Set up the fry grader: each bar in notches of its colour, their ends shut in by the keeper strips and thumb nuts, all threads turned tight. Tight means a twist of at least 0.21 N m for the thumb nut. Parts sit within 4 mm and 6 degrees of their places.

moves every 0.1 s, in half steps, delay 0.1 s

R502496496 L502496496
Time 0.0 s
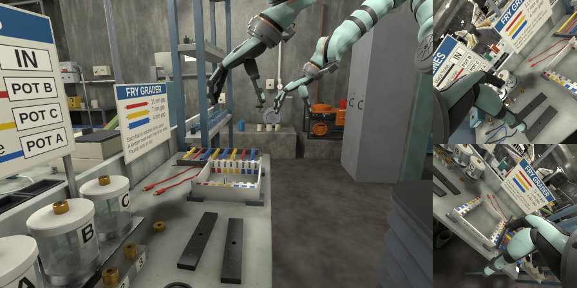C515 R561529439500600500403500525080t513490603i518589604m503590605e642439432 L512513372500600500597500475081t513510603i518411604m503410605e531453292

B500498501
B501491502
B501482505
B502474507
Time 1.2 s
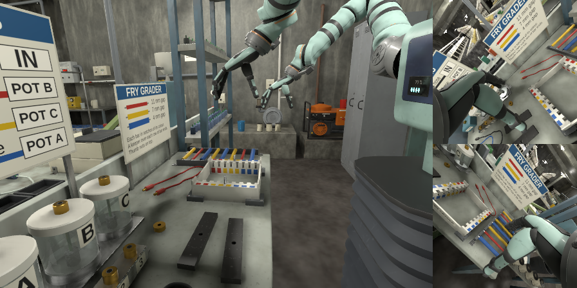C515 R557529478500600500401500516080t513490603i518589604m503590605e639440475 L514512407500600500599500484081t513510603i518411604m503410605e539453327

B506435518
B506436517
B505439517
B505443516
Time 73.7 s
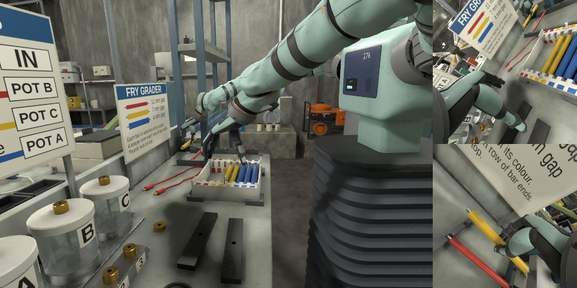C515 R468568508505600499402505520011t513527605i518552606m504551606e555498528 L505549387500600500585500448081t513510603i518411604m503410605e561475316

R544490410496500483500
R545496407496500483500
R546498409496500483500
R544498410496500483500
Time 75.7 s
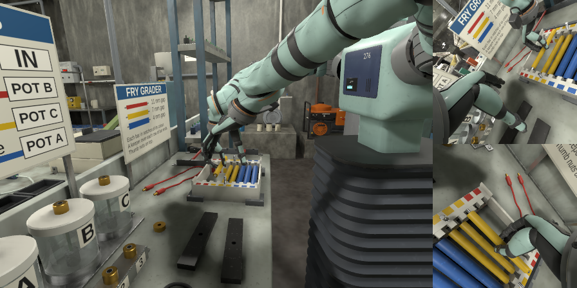C515 R502573439547588490414547517011t512527605i518551605m504551606e543496497 L505549387500600500585500448081t513510603i518411604m503410605e561475316

hold
R500498504
hold
hold
hold
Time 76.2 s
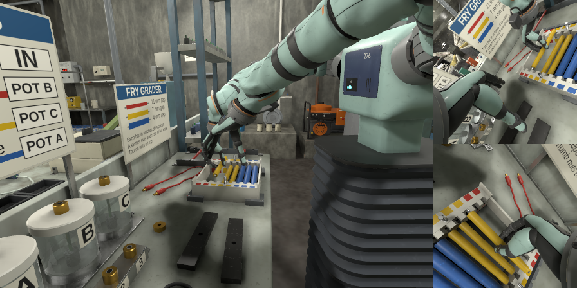C515 R501573439546588490414547518011t512527605i518551605m504551606e543497497 L505549387500600501585500448081t513510603i518411604m503410605e561475316

R503508501
R502518499503498501500
R502520499
R501518502
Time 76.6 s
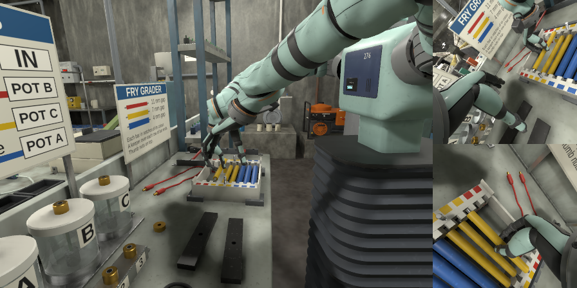C515 R501575439546588492414547517011t512527605i518551605m504551606e543498496 L505549387500600501585500448081t513510603i518411604m503410605e561475316

R501518502
R504516502
R504508502
hold
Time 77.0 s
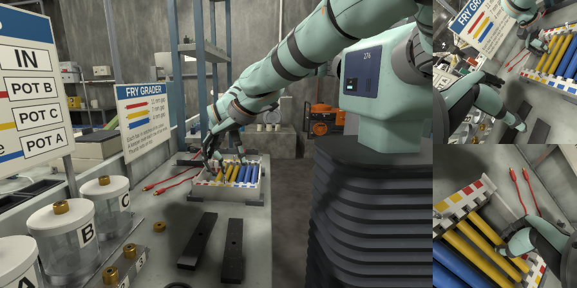C515 R501580439546588492414547517011t512527605i518551605m504551606e543501495 L505549387500600501585500448081t513510603i518411604m503410605e561475316

hold
hold
Rt501506498i500497499m500497499
Rt500502500i500499500m500499500
Rt500499500i500501500m500501500
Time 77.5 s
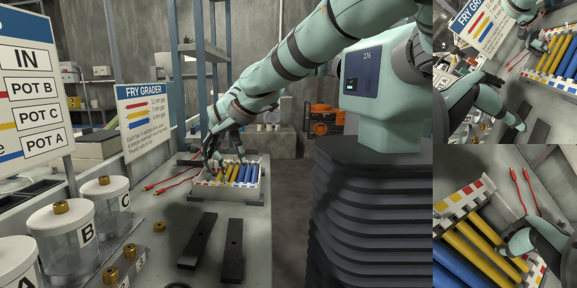C515 R501580439546588492413547517011t512527605i518551605m504551606e543502495 L505549387500600501585500448081t513510603i518411604m503410605e561475316

R501496502t500498500i500501500m500501500
Rt500498500i500502500m500502500
Rt500497500i500502500m500502500
Rt500496500i500504500m500504500
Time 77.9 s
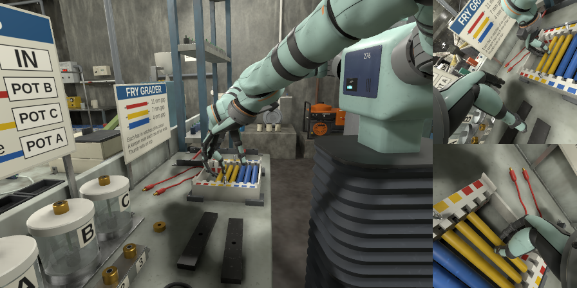C515 R501580439546588492413547517014t512525605i518553606m504553606e543502495 L505549387500600501585500448081t513510603i518411604m503410605e561475316

Ri500502500
hold
hold
hold
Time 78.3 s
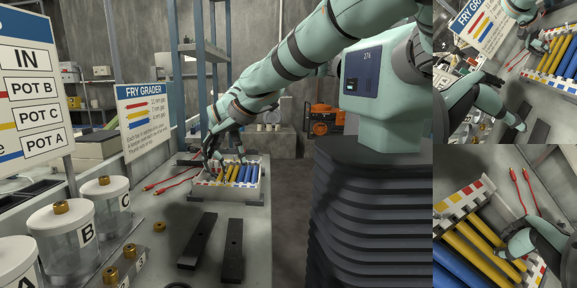C515 R501580439546588492413547517022t512522605i518556606m504557606e543502495 L505549387500600501585500448081t513510603i518411604m503410605e561475316

hold
R501492502
R498470504
R496448505m500499499
R503434515502500506500t501501500
R514430529502500511500
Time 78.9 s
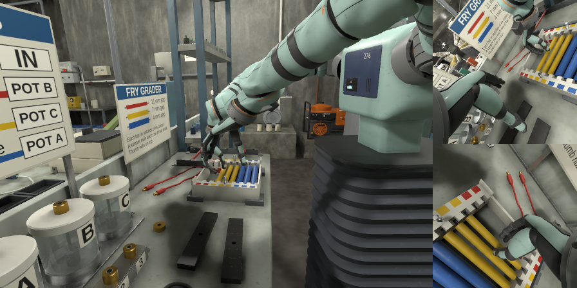C515 R500574440546588492413547517022t512521605i518556606m504557606e543498496 L505549386500600501585500448081t513510603i518411604m503410605e561475316

R530452557503500515500
R540478581502500518500
R545492592502500518500
R546498594504500517500
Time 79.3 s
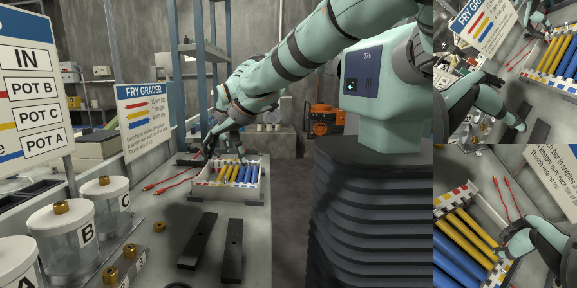C515 R504565448537593493409538518021t513522605i518556606m504556605e546488511 L505549386500600501585500448081t513510603i518411604m503410605e561475316

R547498591504500517500
R547498591504500517500
R546498589505502518500
R546498589505502518500
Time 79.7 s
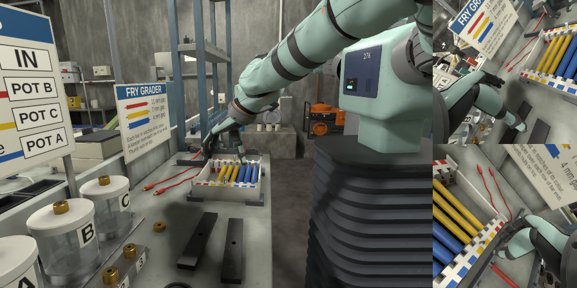C515 R514564471522597495404522519021t513522605i518556606m504556605e556485531 L505549387500600501585500448081t513510603i518411604m503410605e561475316

R546500589504500517500
R545504588504500517500
R539520575505500516500e561508546
R531540556504500514500e540516529
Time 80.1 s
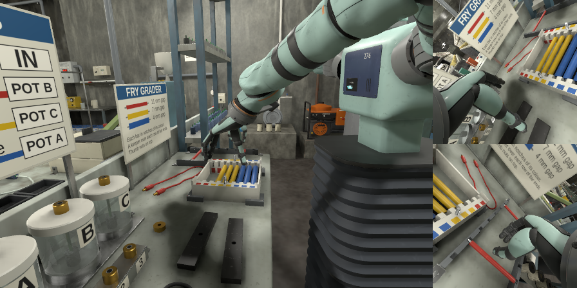C515 R523565492507600498402508520021t513522605i518556606m504556605e572484548 L505549387500600501585500448081t513510603i518411604m503410605e561475316

R518546531503500508500e518528512
R507542510502500503500e501532502
R501524502e492516495
R502506499e496506498
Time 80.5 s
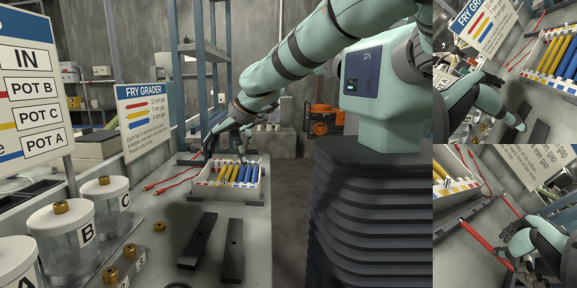C515 R527575500501600500402501520021t513522605i518556606m504556605e578490552 L505549387500600500585500448081t513510603i518411604m503410605e561475317

Re500506500
hold
R503500501t500501500m500499500
R503514498498502501500
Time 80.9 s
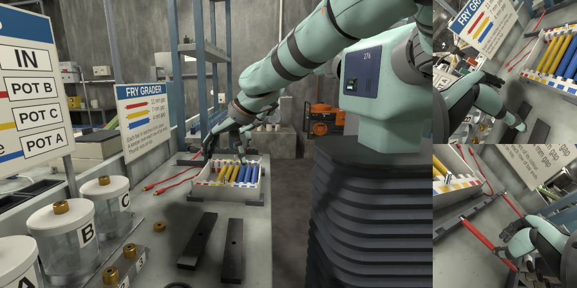C515 R527576500500600500402500520021t513522605i518556606m504556605e578491551 L505549387500600500585500448081t513510603i518411604m503410605e561475316

R504528495
R502532496
R502528499
R504514500
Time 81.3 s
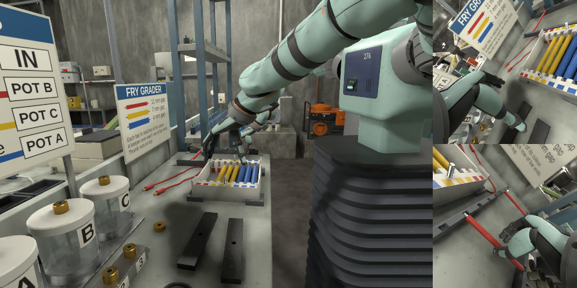C515 R527581499500600499402500520019t513523605i518556606m504555605e576495551 L505549387500600500585500448081t513510603i518411604m503410605e561475317

R503502498
hold
hold
hold
hold
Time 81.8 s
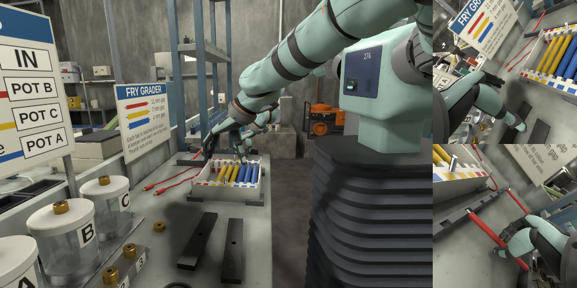C515 R527584499500600499402500520019t513523605i518556606m504555605e576497550 L505549387500600500585500448081t513510603i518411604m503410605e561475316

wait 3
Rt500507500i500494500m500495500
hold
Rt500507500i500493500m500495500
Rt500507500i500493500m500494500
R502498499t500503499i500497499m500499499
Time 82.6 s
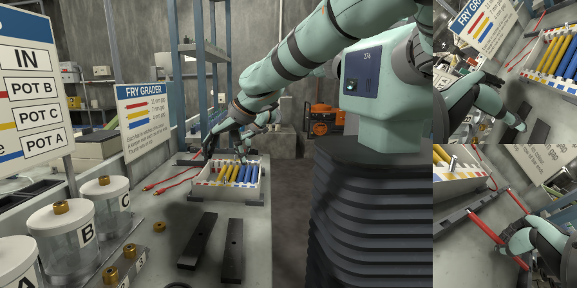C515 R527584499500600499402500520009t513529605i518551606m504551606e576496550 L505549387500600500585500448081t513510603i518411604m503410605e561475316

Rt500507497i500495497m500498498
R502486499i500496498e496490498
R502460499m500498499e502472503
R498436494e501456502
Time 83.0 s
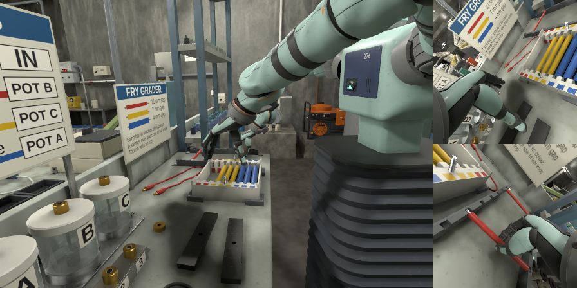C515 R527583499500600499402500521008t513529605i518550605m504551605e576496550 L505549387500600500585500448081t513510603i518411604m503410605e561475316

R495422484501500497500e499454498
R482430464500500496500e478462484
R468452440500500496500e450484463
R459476422500500493500e433502448
